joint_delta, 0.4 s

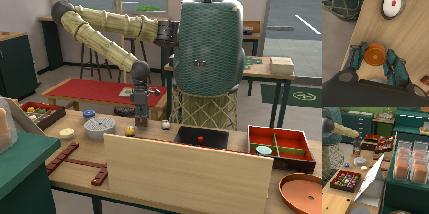R joints 117 54 47 137 -94 -64 -23, 495 -209 881, 0 0 -100, 98 20 0, 55. Torso joints 644. Base. Camera 1548 201 1460, -87 -27 -42, -29 96 -1

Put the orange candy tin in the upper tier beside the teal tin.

R527462546502568481528495 B500500500
